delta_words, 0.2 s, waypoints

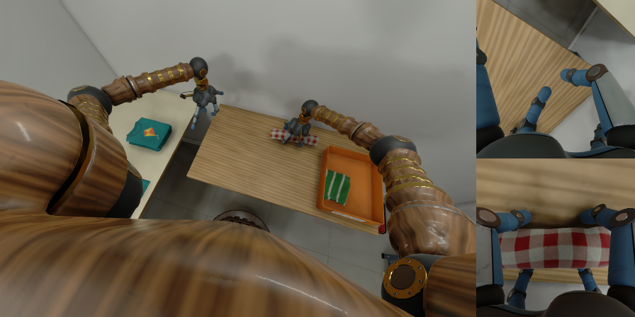R 362 937 582, 0 100 0, -54 0 84, 114, tips 0 -67 179, 67 0 178, 0 67 179, -67 0 179. L -174 771 660, -1 100 1, -86 -1 51, 30, tips 0 25 179, 145 0 158, 0 -25 179, -146 0 157. Base. Camera 1779, 0 91 42, 100 0 0

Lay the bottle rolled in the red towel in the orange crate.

R right 1 close 17t500511500i490500500m500490500r510500500 L right 0t500500500i501500499m500499500r500500500 B500500500
